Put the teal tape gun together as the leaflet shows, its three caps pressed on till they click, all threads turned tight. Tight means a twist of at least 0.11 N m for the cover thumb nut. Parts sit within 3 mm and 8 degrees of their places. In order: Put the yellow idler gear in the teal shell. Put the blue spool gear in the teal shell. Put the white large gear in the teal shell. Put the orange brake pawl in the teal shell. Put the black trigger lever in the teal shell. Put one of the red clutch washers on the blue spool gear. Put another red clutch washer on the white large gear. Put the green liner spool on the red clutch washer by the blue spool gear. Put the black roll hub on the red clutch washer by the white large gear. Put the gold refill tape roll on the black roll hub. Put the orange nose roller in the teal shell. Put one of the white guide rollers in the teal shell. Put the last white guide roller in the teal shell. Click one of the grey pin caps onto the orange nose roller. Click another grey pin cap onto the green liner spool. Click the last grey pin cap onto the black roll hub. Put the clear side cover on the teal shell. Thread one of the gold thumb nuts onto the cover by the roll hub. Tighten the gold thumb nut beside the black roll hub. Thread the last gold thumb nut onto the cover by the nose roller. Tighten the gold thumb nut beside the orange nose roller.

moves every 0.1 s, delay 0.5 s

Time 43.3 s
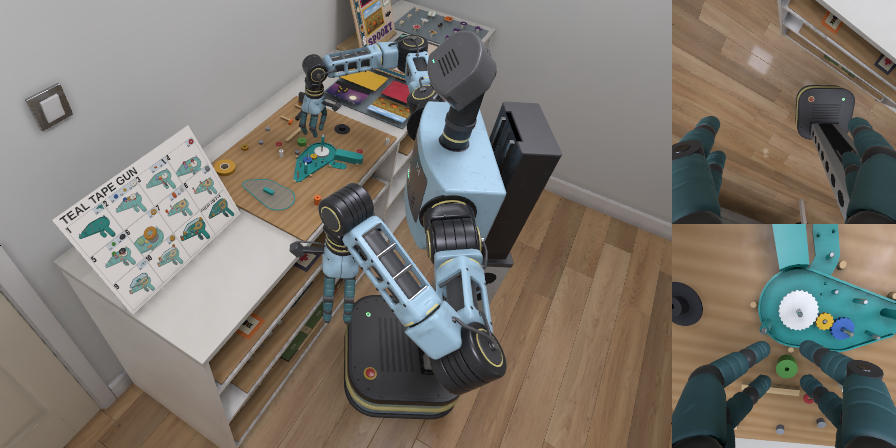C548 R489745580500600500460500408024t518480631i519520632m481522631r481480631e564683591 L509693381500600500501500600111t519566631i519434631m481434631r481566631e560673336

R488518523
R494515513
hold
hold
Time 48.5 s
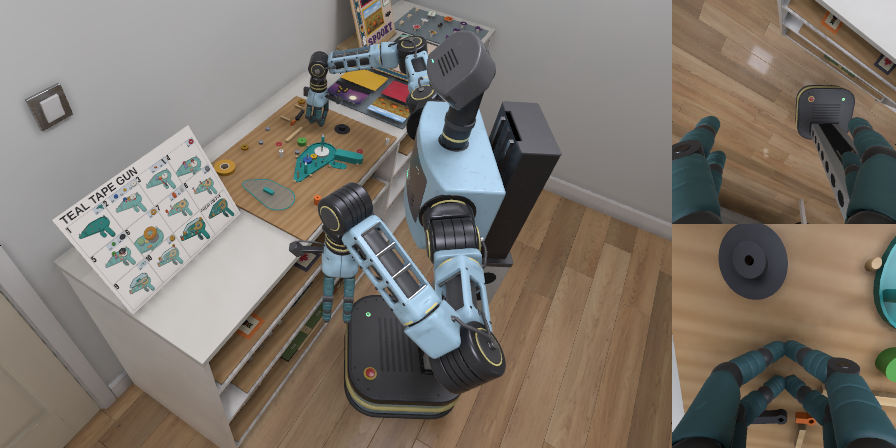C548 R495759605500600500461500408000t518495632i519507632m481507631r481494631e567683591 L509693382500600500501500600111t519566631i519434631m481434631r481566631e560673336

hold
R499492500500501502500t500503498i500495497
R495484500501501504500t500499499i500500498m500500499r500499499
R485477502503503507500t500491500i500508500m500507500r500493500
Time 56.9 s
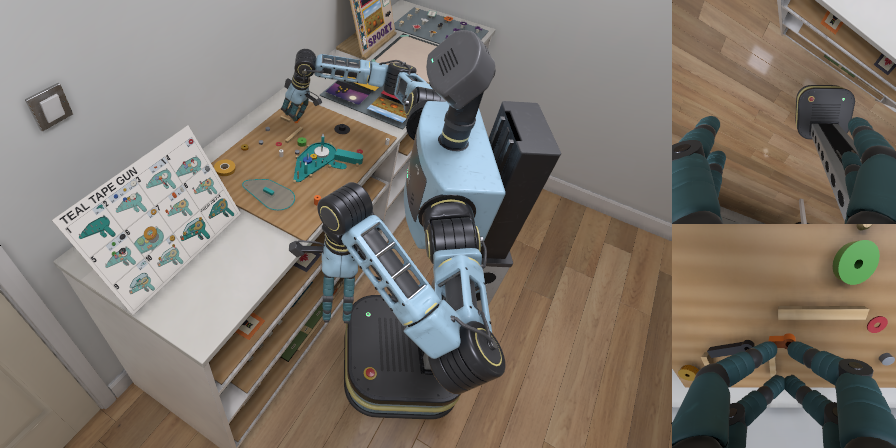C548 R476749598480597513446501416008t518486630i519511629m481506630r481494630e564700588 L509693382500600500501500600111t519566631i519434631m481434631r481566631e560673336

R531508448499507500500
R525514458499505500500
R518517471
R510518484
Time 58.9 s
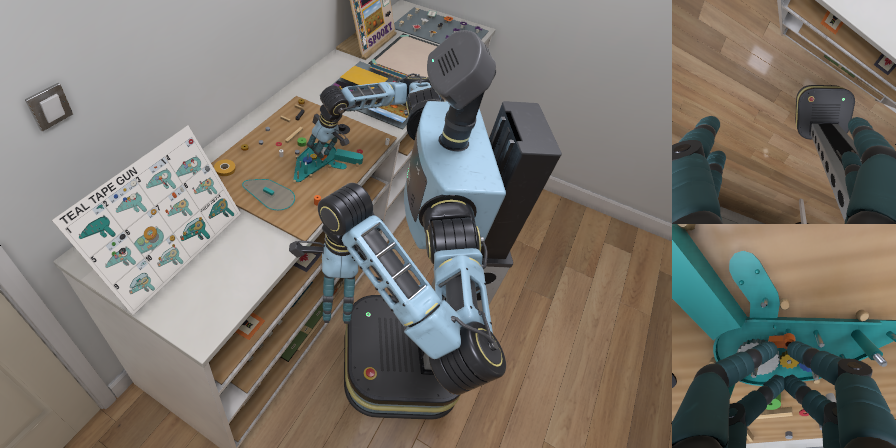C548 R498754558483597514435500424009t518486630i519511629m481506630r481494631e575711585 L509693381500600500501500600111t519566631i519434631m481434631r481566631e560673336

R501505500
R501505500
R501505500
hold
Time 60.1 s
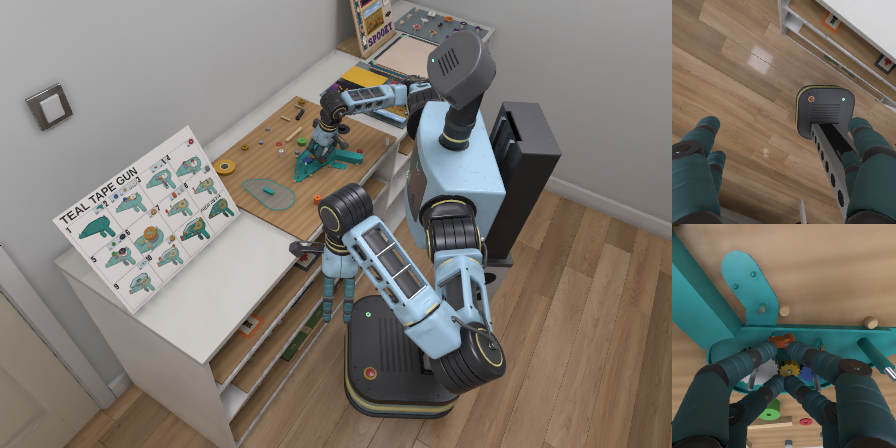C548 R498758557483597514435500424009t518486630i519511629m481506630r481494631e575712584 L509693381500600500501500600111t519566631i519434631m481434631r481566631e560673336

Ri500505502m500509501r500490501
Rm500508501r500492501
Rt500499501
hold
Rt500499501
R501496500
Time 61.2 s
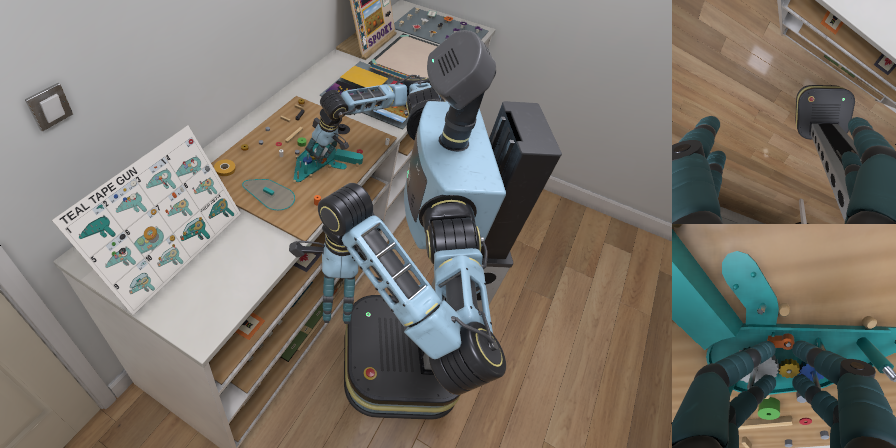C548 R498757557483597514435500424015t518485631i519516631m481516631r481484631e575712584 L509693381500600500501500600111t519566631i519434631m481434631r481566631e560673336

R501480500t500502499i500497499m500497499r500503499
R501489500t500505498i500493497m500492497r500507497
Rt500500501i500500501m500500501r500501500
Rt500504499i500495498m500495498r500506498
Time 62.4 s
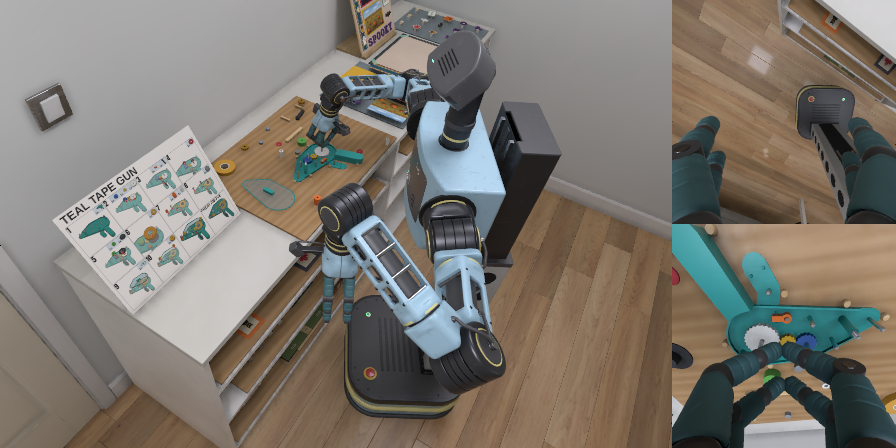C548 R498744557483597515435501424001t518490630i519508629m481509630r481492629e572708586 L509693381500600500501500600111t519566631i519434631m481434631r481566631e560673336

B482443499
B482443499
B484448500
B487456500
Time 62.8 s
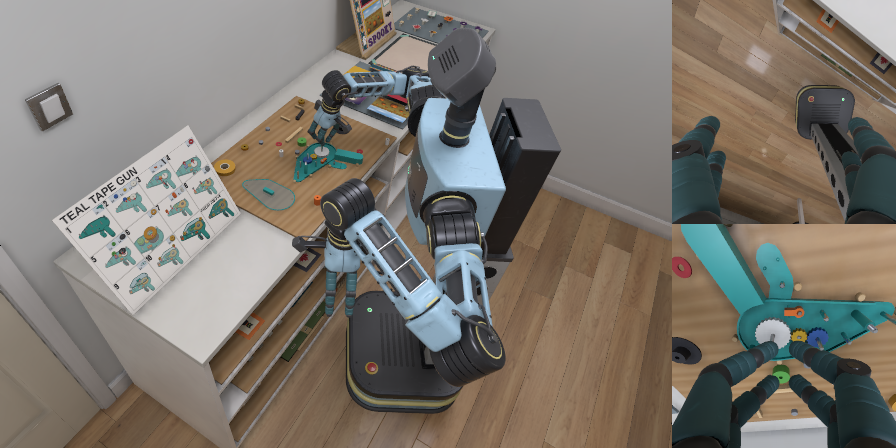C548 R501743567483597516435501424009t518487631i519513631m481513631r481487631e576708599 L512693391500600501501499600111t519566631i519434631m481434631r481566631e564673349

B490468500
B494482500
hold
hold
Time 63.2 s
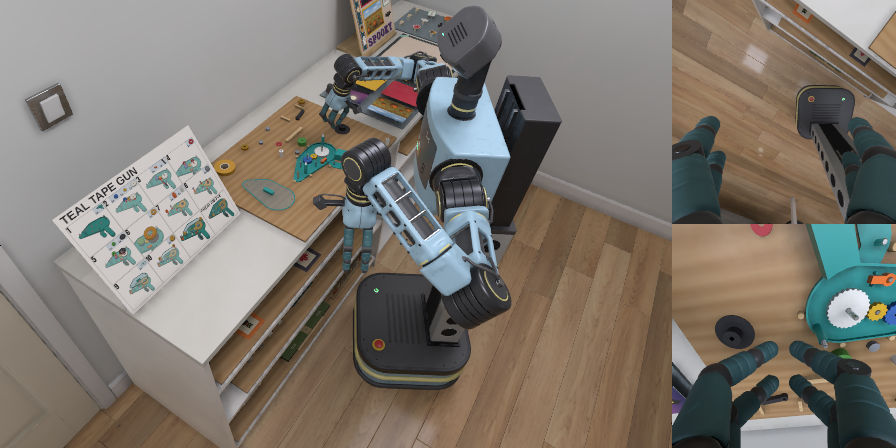C548 R510744592483597515434501425009t518487631i519513631m481513631r481487631e584708623 L520693416500600500502500600111t519566631i519434631m481434631r481566631e572673373

hold
hold
hold
hold
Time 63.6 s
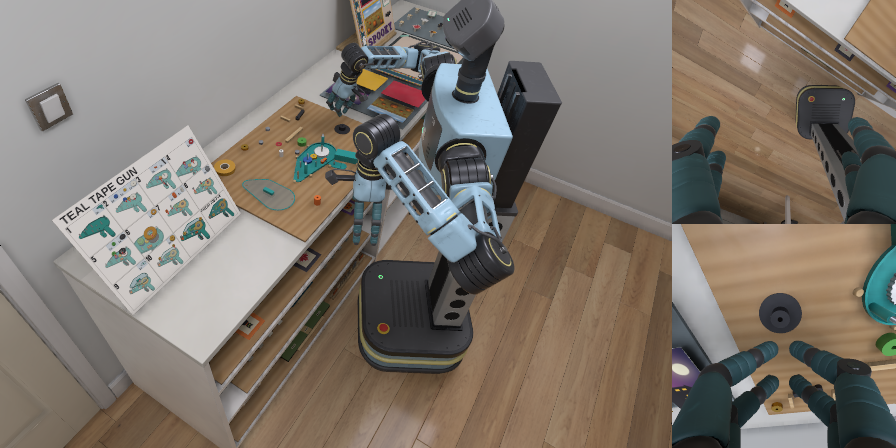C548 R514744605483597515434500425009t518487631i519513631m481513631r481487631e587708632 L525692429500600500502500600111t519566631i519434631m481434631r481566631e575674382

hold
hold
R499498500500494500500
R498497502499487500500
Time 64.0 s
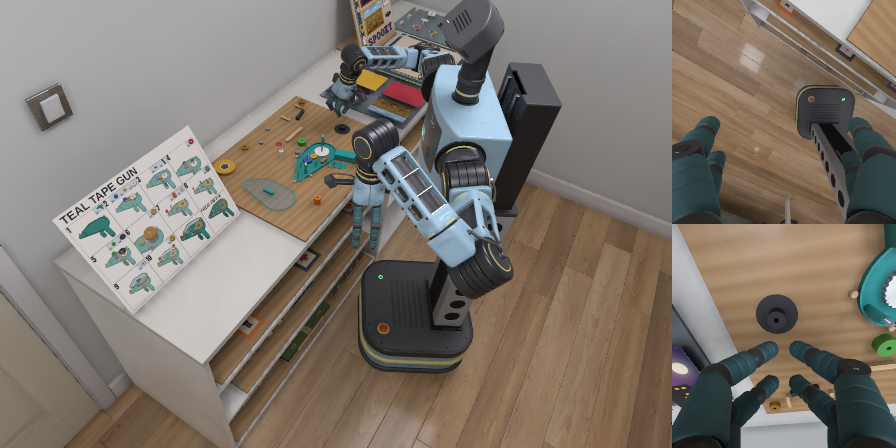C548 R513744603483597515434501424009t518487631i519513631m481513631r481487631e587708632 L524693427500600500502500600111t519566631i519434631m481434631r481566631e575673382

R496496504499477500500
R494497505499468499500
R492497505500459499500
R489498506500451499500
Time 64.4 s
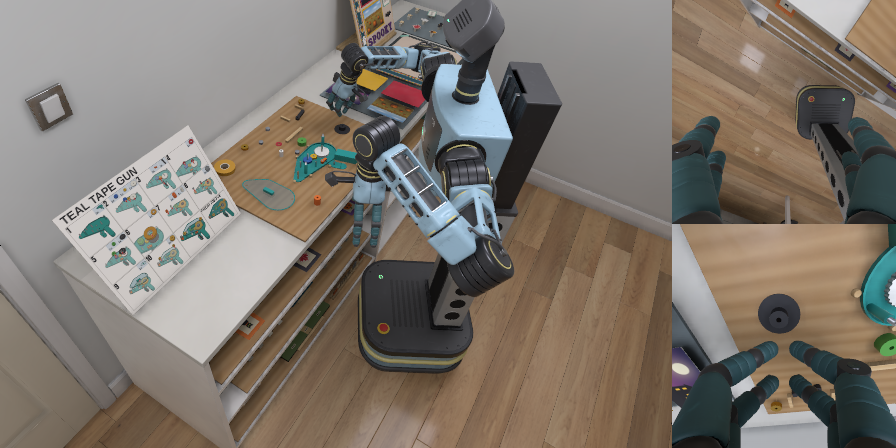C548 R513744603483597515435501424009t518487631i519513631m481513631r481487631e587708632 L524693427500600500502500600111t519566631i519434631m481434631r481566631e575673382

R487498507500445498500
R486498508500442498500
R485498508501441498500
R485499507501440498500
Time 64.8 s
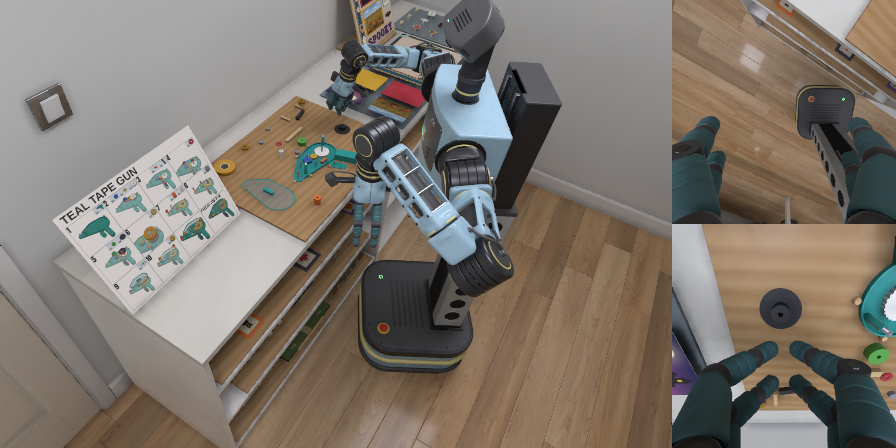C548 R511743604481598509458500409009t518487631i519513631m481513631r481487631e589709631 L524693427500600500502500600111t519566631i519434631m481434631r481566631e575673382

R485499507502440498500
R485500506502439498500
R485500507502440499500e471412504
R485499508503441499500e466409495
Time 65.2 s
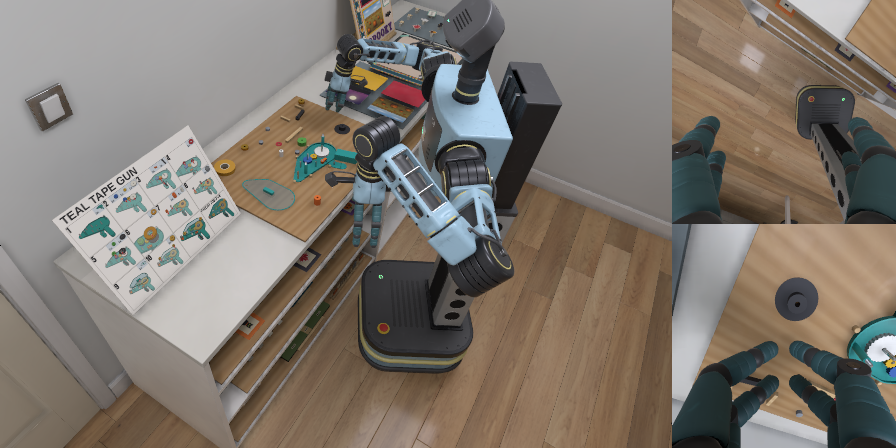C548 R507742606482598496519500402009t518487631i519513631m481513631r481487631e587705633 L524693427500600500502500600111t519566631i519434631m481434631r481566631e575673382

R484499507503441500500
R483500503503440500500
R483501503503440501500
R485502503503440501500
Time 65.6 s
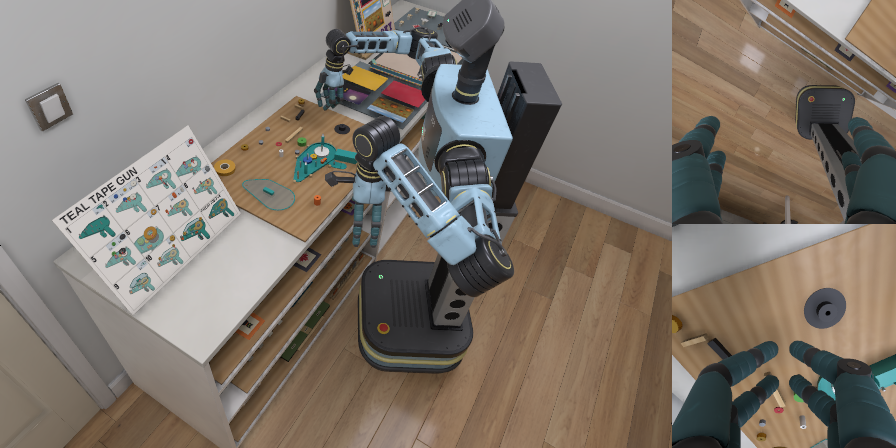C548 R502743608491599488579499438009t518487631i519513631m481513631r481487631e579686636 L524693427500600500502500600111t519566631i519434631m481434631r481566631e575673382

R486502503503440502500
R486502503503440503500
R486502504503440503500
R486502504502440503500
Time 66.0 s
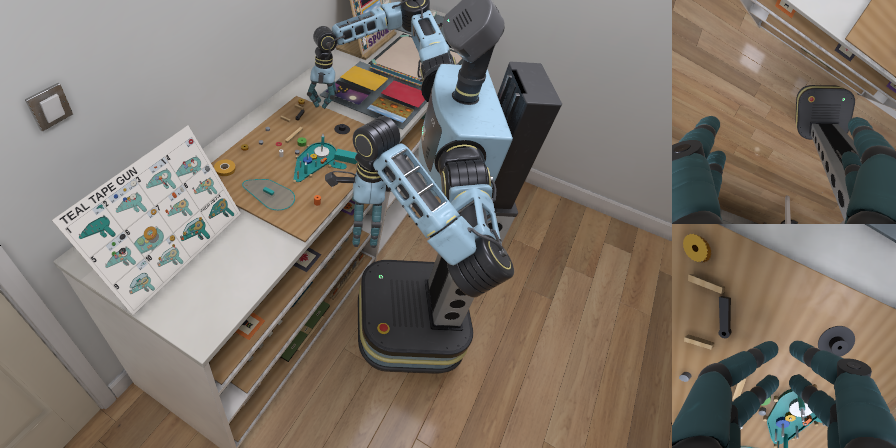C548 R497743611501599488600499502009t518487631i519513631m481513631r481487631e567666632 L524693427500600500502500600111t519566631i519434631m481434631r481566631e575673382

R487503505502440503500
R487503505501440504500e490505497
R487504505500440503500e492507498
R487504505500440503500
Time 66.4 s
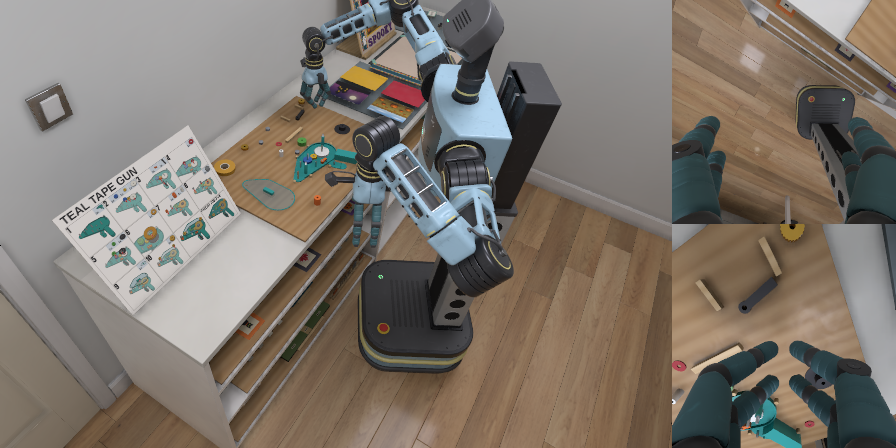C548 R491744612506600494575500566009t518487631i519513631m481513631r481487631e559663628 L524693427500600500502500600111t519566631i519434631m481434631r481566631e575673382

R487505505499440503500
R487505505499440503500
R488507505499443502500e489500494
R488508505499446502500
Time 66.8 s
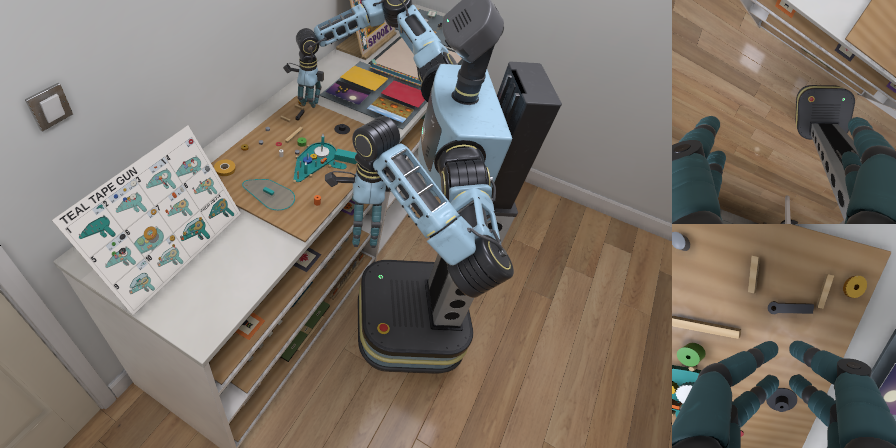C548 R486745614504600499516500599009t518487631i519513631m481513631r481487631e555664627 L524693427500600500502500600111t519566631i519434631m481434631r481566631e575673382

R490508504500454501500e487497491
R492509504500462501500e488499492
R495509503500473501500
R497509502500482500500
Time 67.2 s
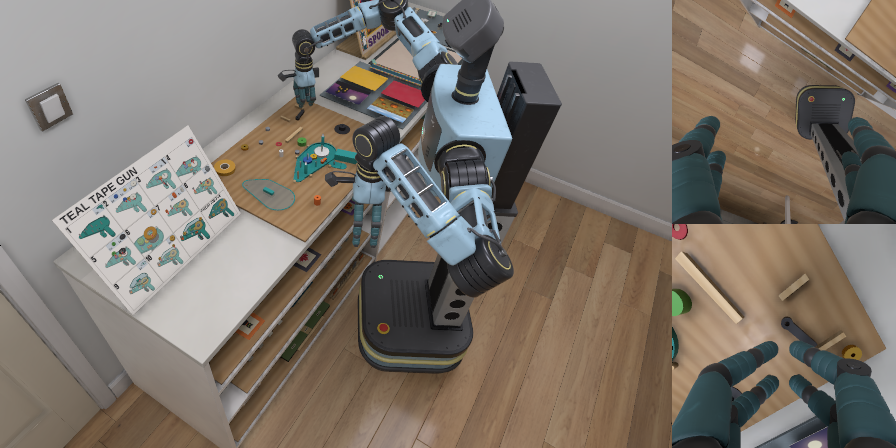C548 R482747616501600500449500586009t518487631i519513631m481513631r481487631e552666626 L524693427500600500502500600111t519566631i519434631m481434631r481566631e575673382

R499506501500490500500
hold
hold
hold
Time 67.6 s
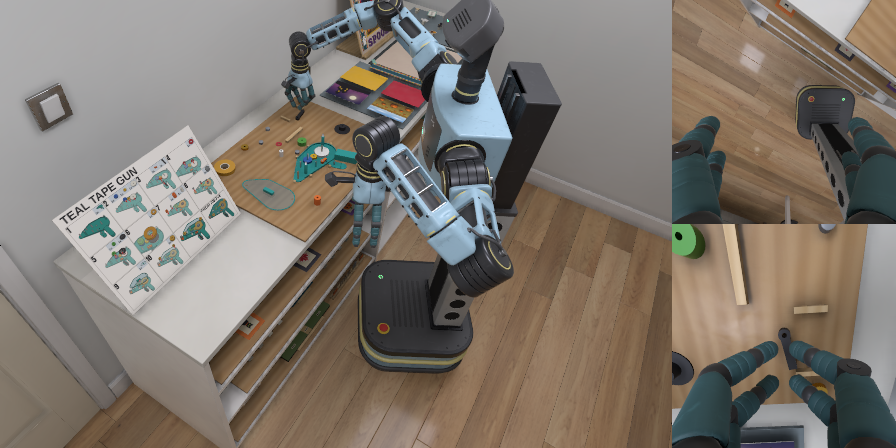C548 R478750617500600500413500549009t518487631i519513631m481513631r481487631e548665623 L524693427500600500502500600111t519566631i519434631m481434631r481566631e575673382

hold
R502503501
R503506502500499500500
R504511502
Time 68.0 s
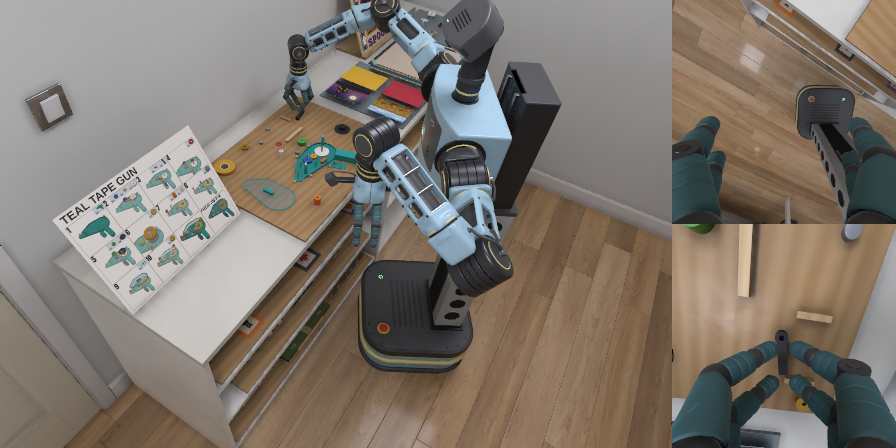C548 R477752617500600500407500538009t518487631i519513631m481513631r481487631e547666623 L524693427500600500502500600111t519566631i519434631m481434631r481566631e575673382

R504514502500498501500
R503515501
R502515501
R501512500e493502496
R501508500e494498495
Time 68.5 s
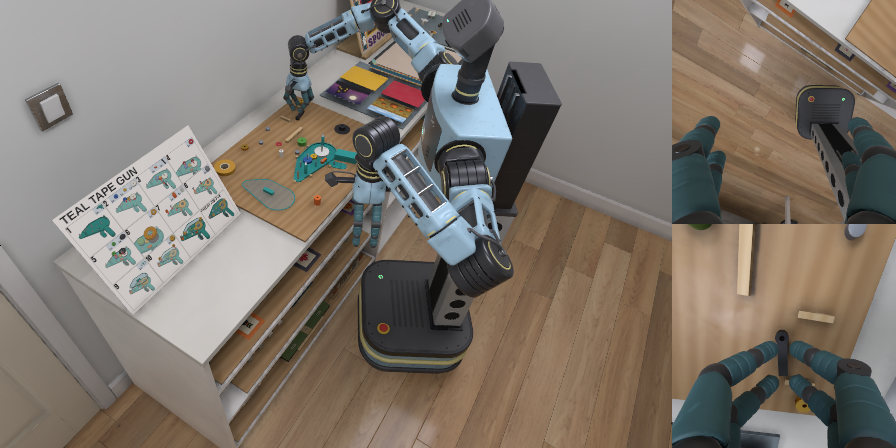C548 R478754618500600500407500537009t518487631i519513631m481513631r481487631e547666623 L524693427500600500502500600111t519566631i519434631m481434631r481566631e575673382

hold
hold
hold
Ri500495500m500495500r500504500
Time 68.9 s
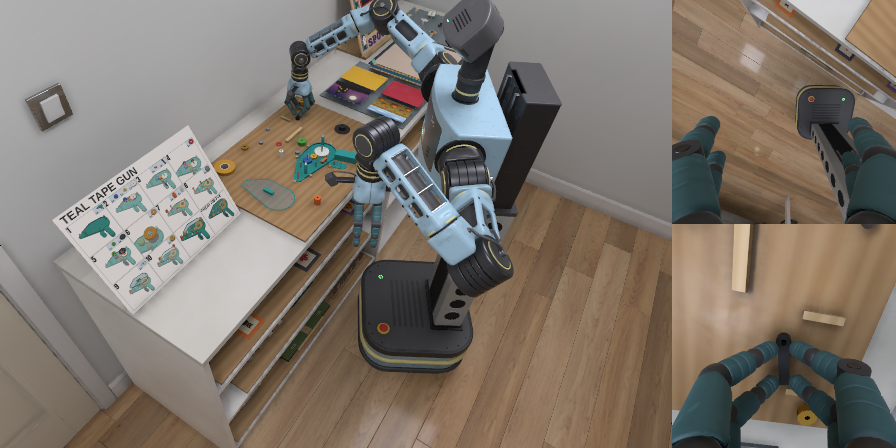C548 R478759618500600500407500536009t518487631i519513631m481513631r481487631e546668623 L524693427500600500502500600111t519566631i519434631m481434631r481566631e575673382

hold
Ri500499500m500495500r500504500
Rt500501500i500499500m500499500r500501500
Rt500505498i500493497m500493497r500506497
Rt500506498i500491496m500491496r500508496
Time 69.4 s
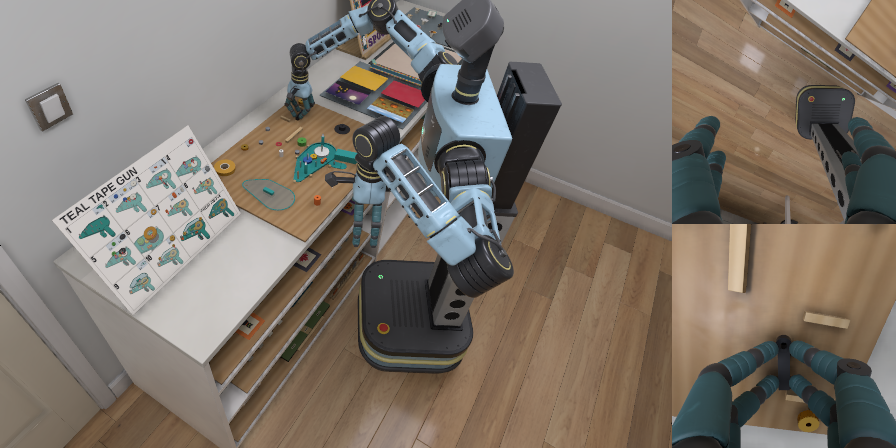C548 R478760618500600500407499536009t518487631i519513631m481513631r481487631e545667622 L524693427500600500502500600111t519566631i519434631m481434631r481566631e575673382

Ri500491496
Rt500504499i500493498m500493497r500507498
Ri500492497m500492497r500508497
Rt500505498i500491496m500491496r500509496
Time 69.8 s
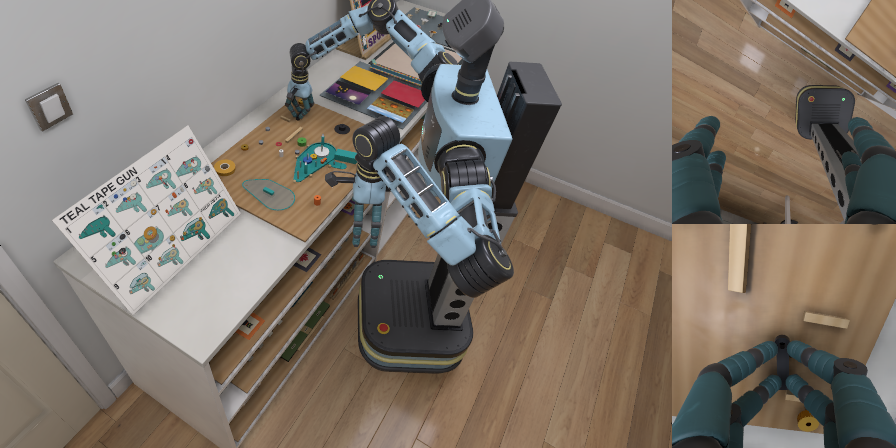C548 R478760618499600500407499536007t518487631i519511631m481510632r481490631e545667622 L524693427500600500502500600111t519566631i519434631m481434631r481566631e575673382

Rt500506497i500490495m500490495r500510495
Rt500507497i500489494m500489494r500511494
Rt500508497i500487494m500488494r500513494
R501497500
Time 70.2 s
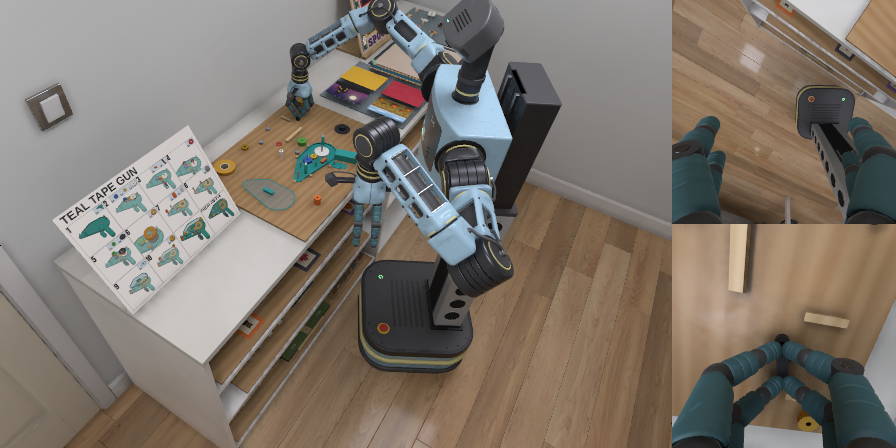C548 R478760618499600500407499536000t518491630i519506630m481505630r481493630e545667622 L524693427500600500502500600111t519566631i519434631m481434631r481566631e575673382

R502490500500501499500
R504479502500502499500
R508468503500504499500
R516462507500508500500
R526463511500513500500
R532470514500516500500
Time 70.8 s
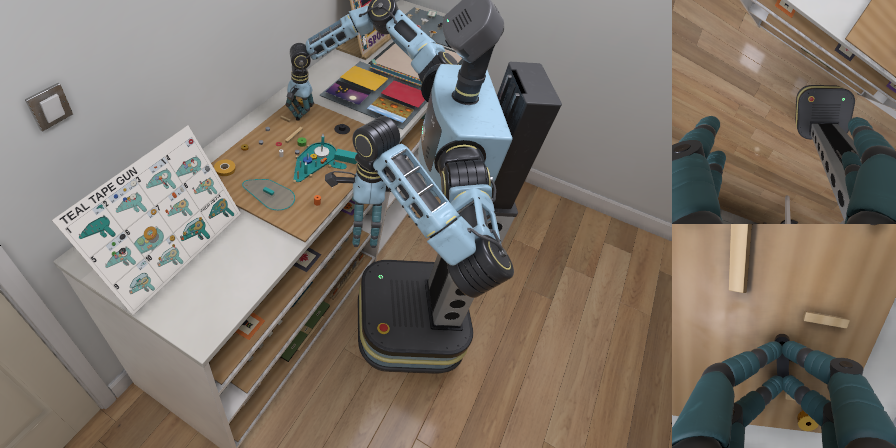C548 R478759618500600500407500536000t518491630i519506630m481505630r481493630e546667622 L524693427500600500502500600111t519566631i519434631m481434631r481566631e575673382

R534481515500517499500
R529492512500515499500
R522501509500511499500
R514504505500507499500
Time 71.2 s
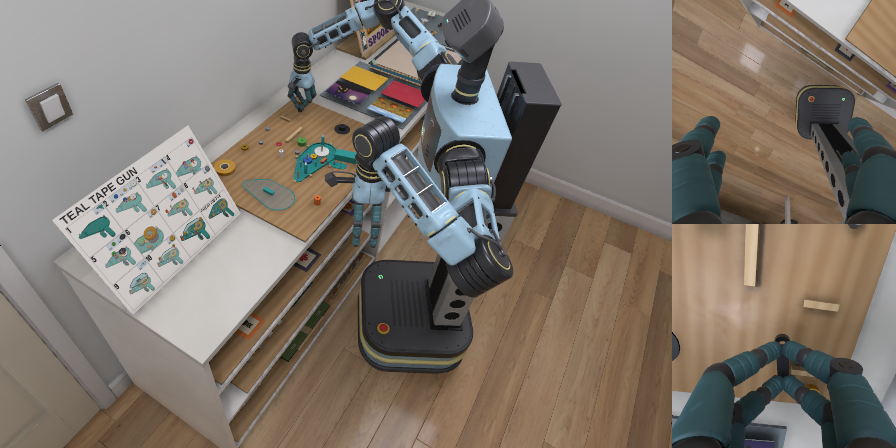C548 R482748620500600500410500544000t518491630i519506630m481505630r481493630e553663625 L524693427500600500502500600111t519566631i519434631m481434631r481566631e575673382

hold
hold
R502500500
hold
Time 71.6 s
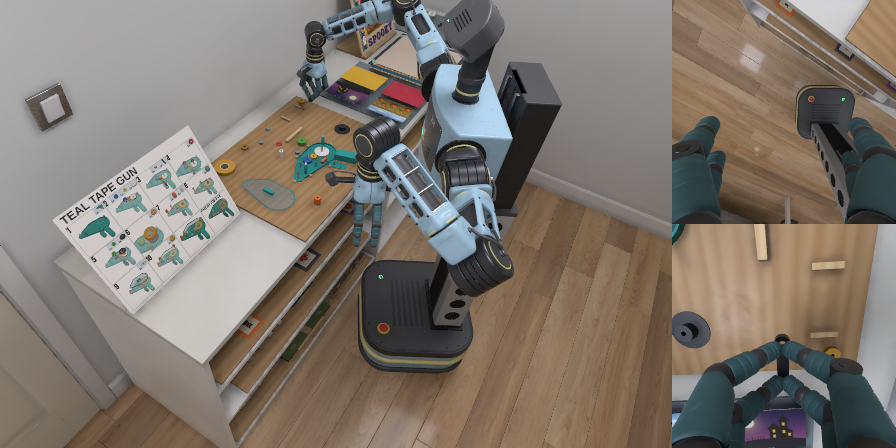C548 R492743624500600500419500558000t518491630i519506630m481505630r481493630e565664631 L524693427500600500502500600111t519566631i519434631m481434631r481566631e575673382

hold
hold
hold
B502505500
B505512500
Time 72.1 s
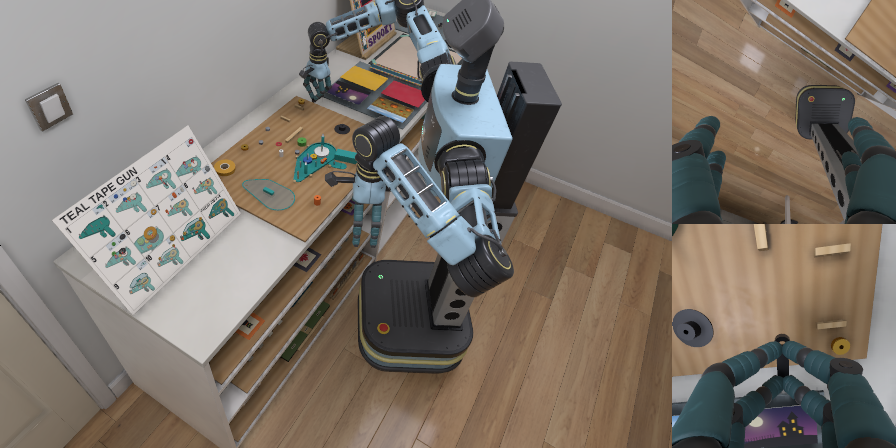C548 R494744625501600500421501561000t518491630i519506630m481505630r481493630e566665631 L524693427500600500502500600111t519566631i519434631m481434631r481566631e575673382

B508522499
B512530499
B515538499
B518545500
B520552499
B523557499
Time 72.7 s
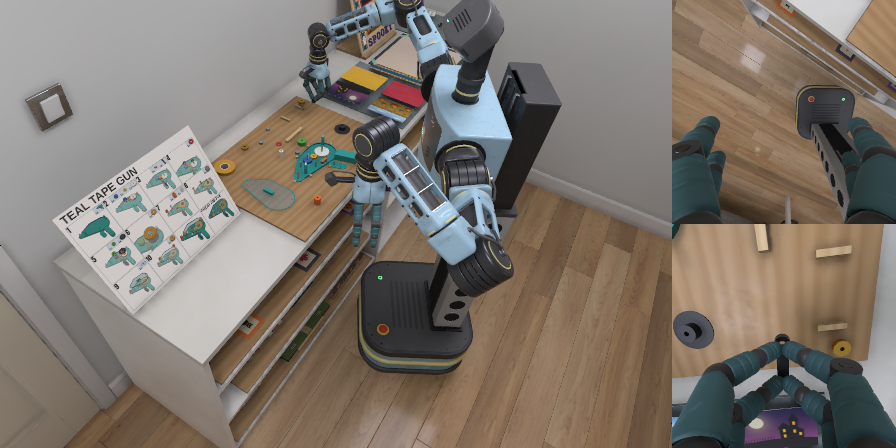C548 R493744623500600499421501561000t518491630i519506630m481505630r481493630e564664626 L523692425500600500502500600111t519566631i519434631m481434631r481566631e573673377

B524560499
B525563499
B526565498
B526565498
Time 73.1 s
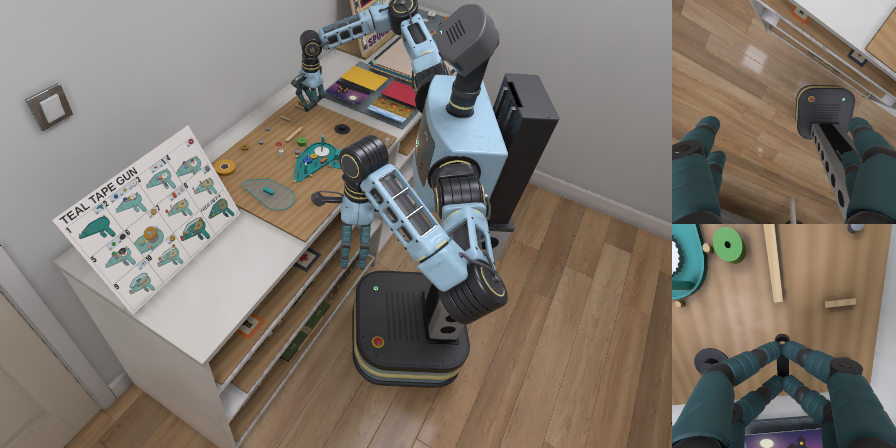C548 R486744605501600500421501561000t518491630i519506630m481505630r481493630e556664608 L516693408500600500502500600111t519566631i519434631m481434631r481566631e565673359

B525564499
B524562499
B523558499
B522553499
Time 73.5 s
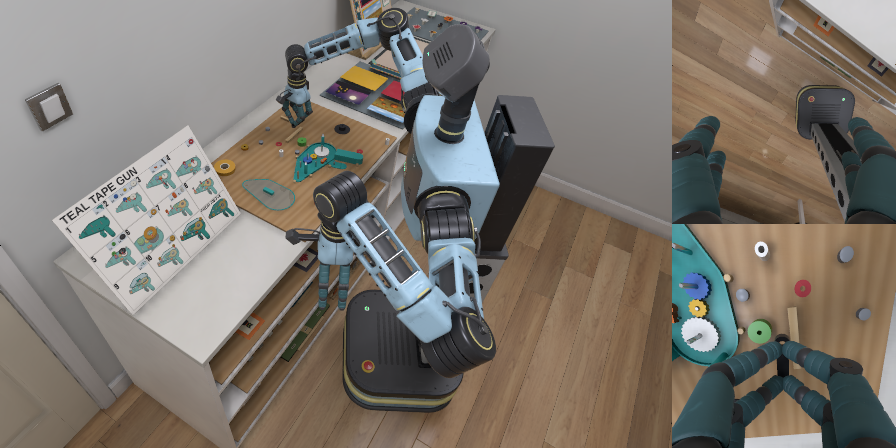C548 R475744580501600500421501561000t518491630i519506630m481505630r481493630e546665582 L504693382500600500502500600111t519566631i519434631m481434631r481566631e553673332

B519548499
B516541499
B513534499
B510525500
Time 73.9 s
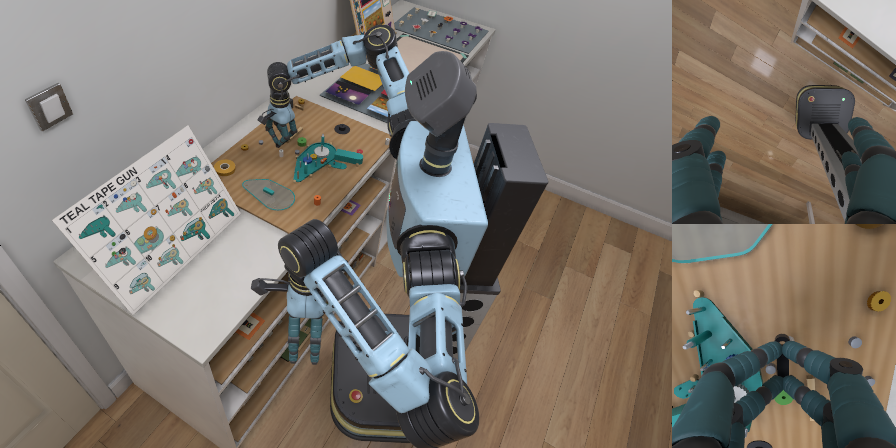C548 R464744553501600500421501562000t518491630i519506630m481505630r481493630e535665555 L492693355500600500503500600111t519566631i519434631m481434631r481566631e541673306

B507517500
hold
hold
hold
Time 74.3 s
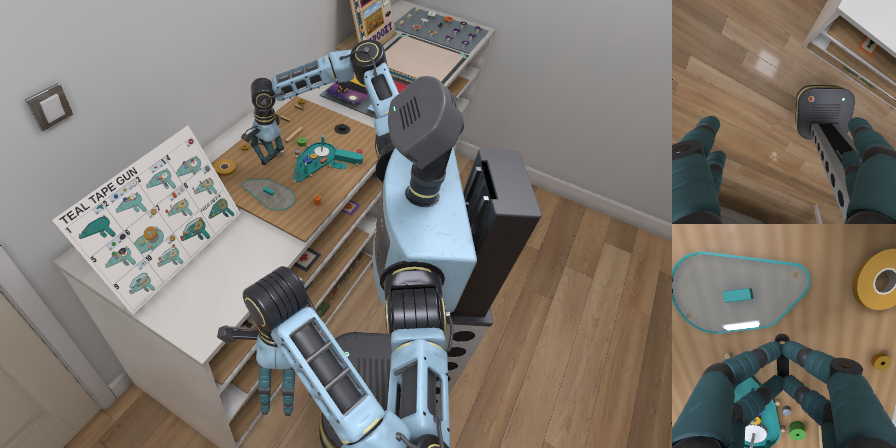C548 R456744533501600500421500562000t518491630i519506630m481505630r481493630e528665538 L484693335500600500503500600111t519566631i519434631m481434631r481566631e533673288

hold
hold
hold
R506497501500503500500
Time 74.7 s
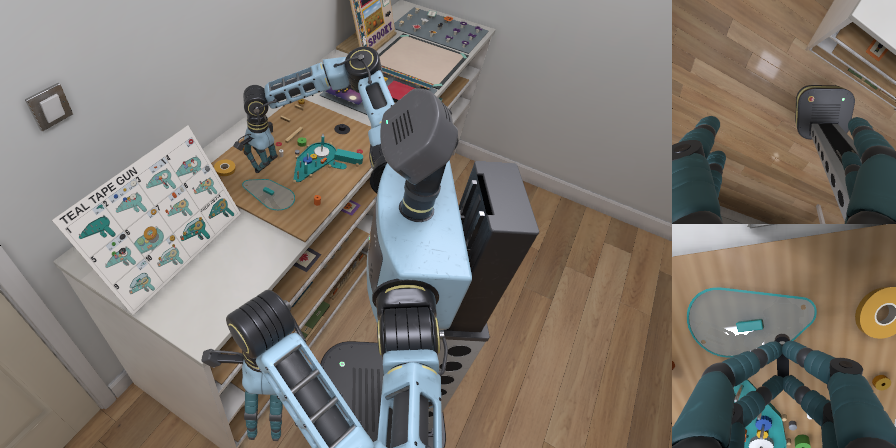C548 R453744528501600500422500562000t518491630i519506630m481505630r481493630e526665533 L481693329500600500503500600111t519566631i519434631m481434631r481566631e531673284

R514495505500506501500
R524494510500511501500
R530495512501515501500e535521511
R536497513501518500500e535502505
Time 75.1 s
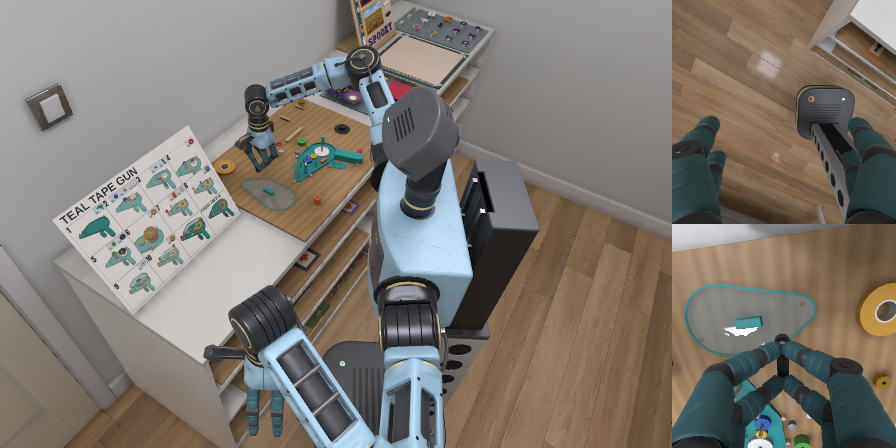C548 R454744528501600500422501562000t518491630i519506630m481505630r481493630e526665533 L481693330500600500503500600111t519566631i519434631m481434631r481566631e531673284

R541498514500520499500e532476497
R548498518500523499500e533457489
R556498522500527499500
R560498524500530500500
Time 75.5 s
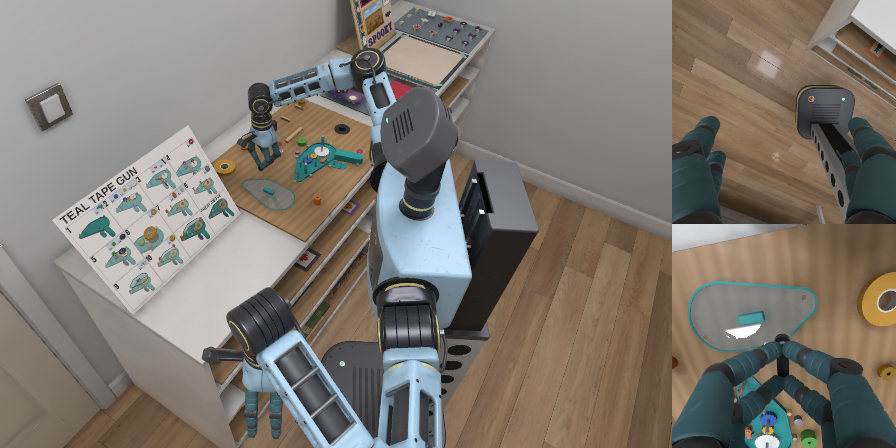C548 R459743531500600500427500568000t518491630i519506630m481505630r481493630e535670536 L481693330500600500503500600111t519566631i519434631m481434631r481566631e531673284

R561499525500531500500
R561500525500531500500
R561501525500531499500
R559501524500530499500
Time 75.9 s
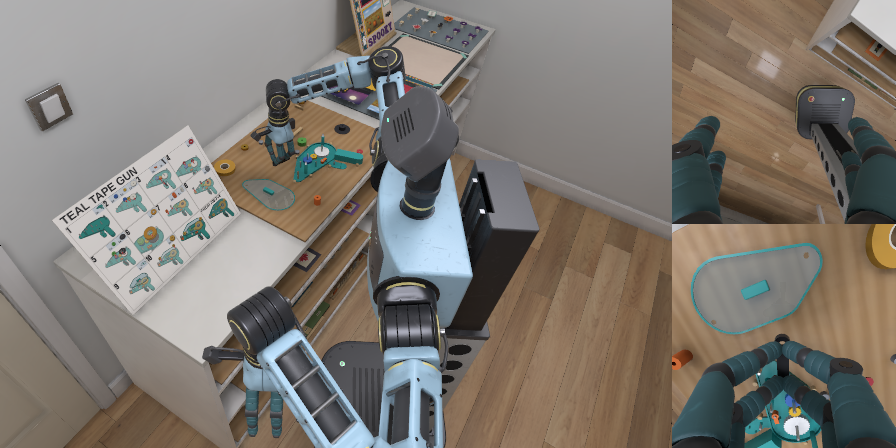C548 R472742535500600500444499583000t518491630i519506630m481505630r481493630e546659534 L481693330500600500503500600111t519566631i519434631m481434631r481566631e531673284

R556502522500528499500
R550503520500525499500
R543504516500521499500
R533505513500516500500
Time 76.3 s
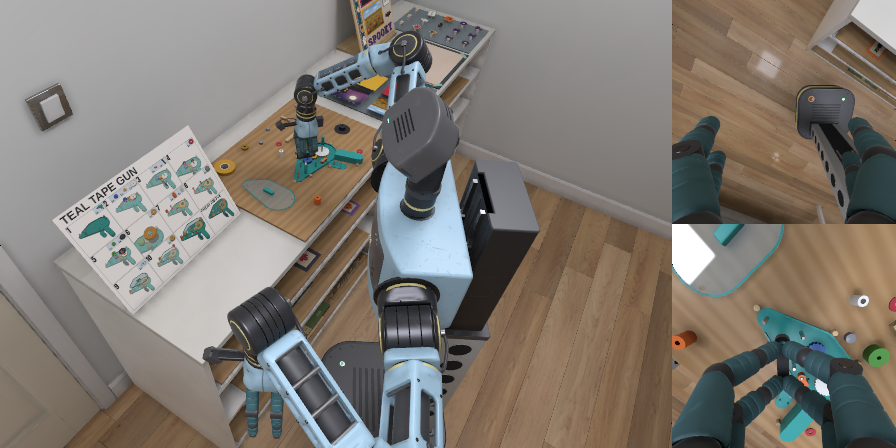C548 R492742543499600500477499597000t518491630i519506630m481505630r481493630e557647526 L481693330500600500503500600111t519566631i519434631m481434631r481566631e531673284

R523506509500511500500
R514506505500507500500
hold
R503501501
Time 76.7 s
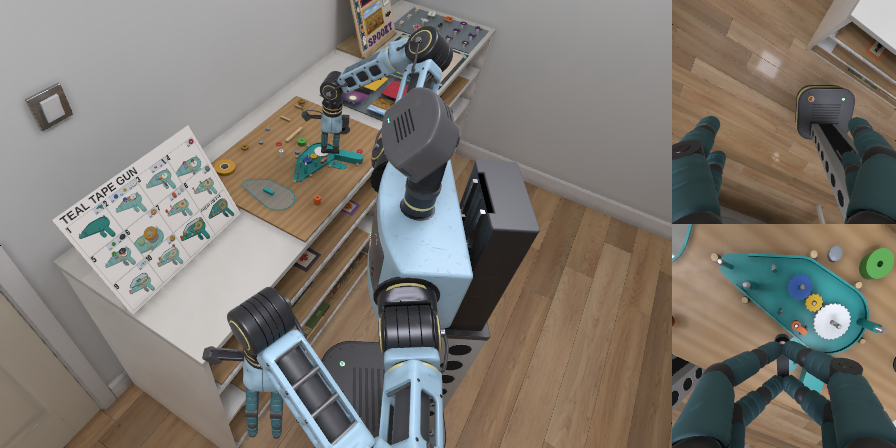C548 R510743551500600500509500600000t518491630i519506630m481505630r481493630e565643521 L481693330500600500503500600111t519566631i519434631m481434631r481566631e531673284

hold
hold
hold
R498503497
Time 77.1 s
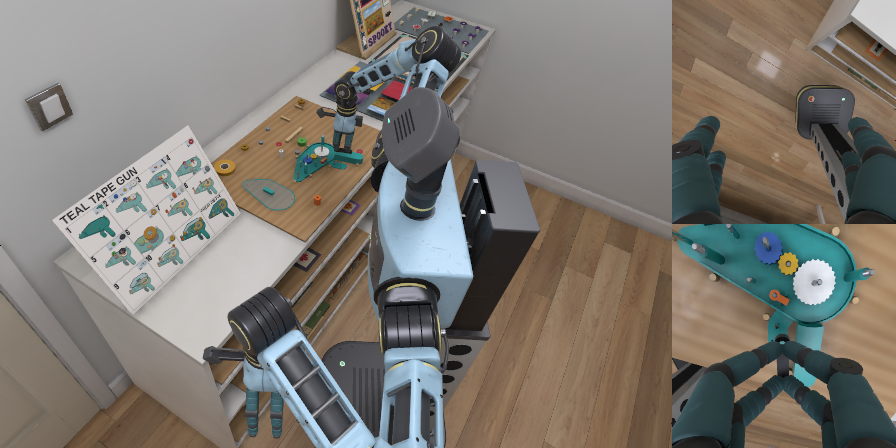C548 R517745554499600500522500598000t518491630i519506630m481505630r481493630e567642520 L481693330500600500503500600111t519566631i519434631m481434631r481566631e531673284

R495508494500499499500
R494515493
R495521494
R497521496
R499517498
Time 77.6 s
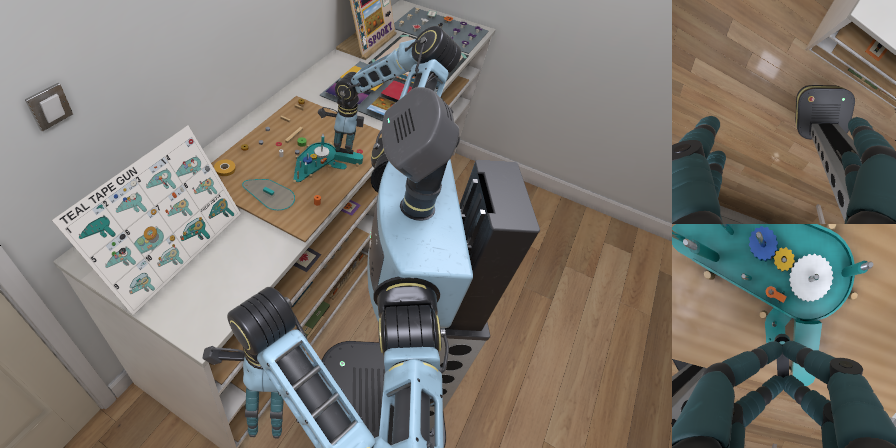C548 R518746554500600500522500598000t518491630i519506630m481505630r481493630e566642520 L481693330500600500503500600111t519566631i519434631m481434631r481566631e531673284

hold
R501504499
hold
hold
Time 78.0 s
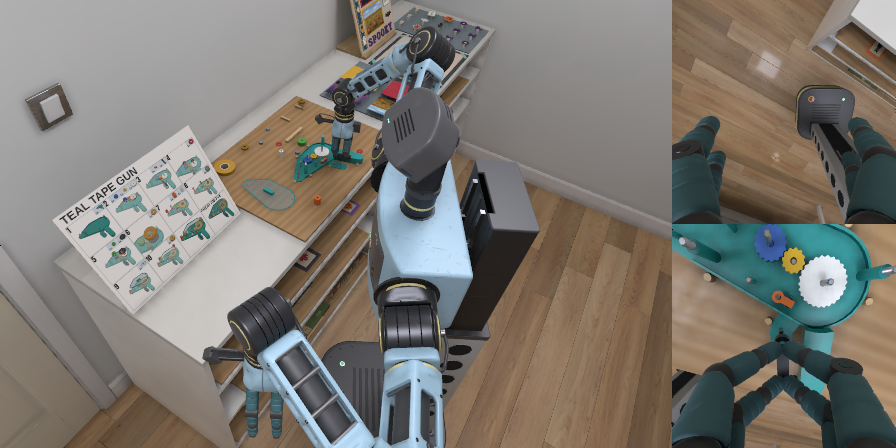C548 R516752552501600500521500598000t518491630i519506630m481505630r481493630e563644523 L481693330500600500503500600111t519566631i519434631m481434631r481566631e531673284

hold
hold
R501500500
R501501501501500501500
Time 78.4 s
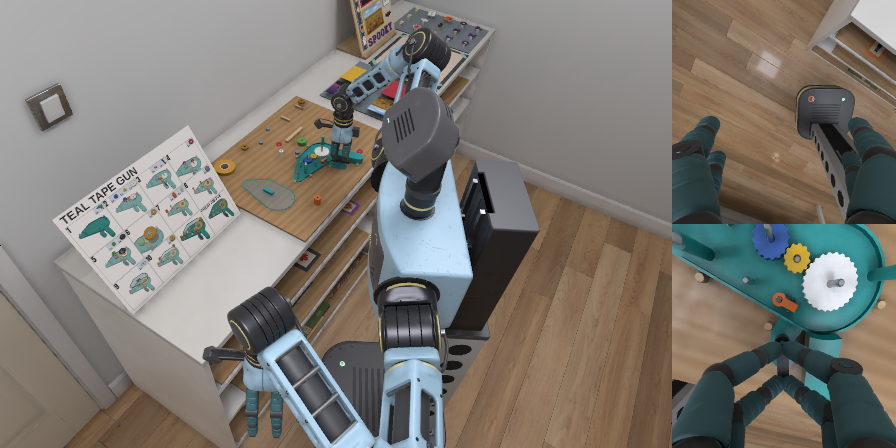C548 R516754552501600500521500598000t518491630i519506630m481505630r481493630e562645524 L481693330500600500503500600111t519566631i519434631m481434631r481566631e531673284

R501502500
R501504500
R501505500
R501506500
R501506500
R501506500
R501506500
